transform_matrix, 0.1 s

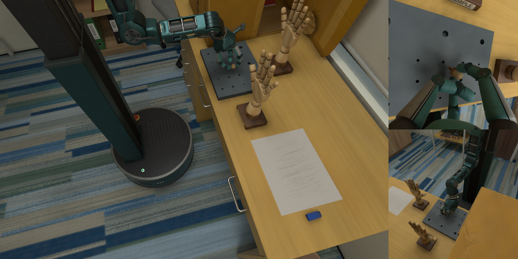R 474 -24 811, 37 -27 -89, -36 -92 13, 29, tips 0 29 106, 15 9 153, -19 11 152. Base. Camera 163 -687 1512, 8 48 -87, 97 -23 -3
matrix: 0.854 -0.363 0.373 0.474 -0.275 -0.923 -0.268 -0.024 0.442 0.126 -0.888 0.811; gripper: 0.029; thumb: 0.000 0.029 0.106; index: 0.015 0.009 0.153; middle: -0.019 0.011 0.152
base: 0.000 0.000 0.000

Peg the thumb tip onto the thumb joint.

matrix: 0.882 -0.277 0.382 0.469 -0.136 -0.924 -0.358 -0.037 0.452 0.264 -0.852 0.815; gripper: 0.027; index: 0.014 0.008 0.153; middle: -0.018 0.010 0.152
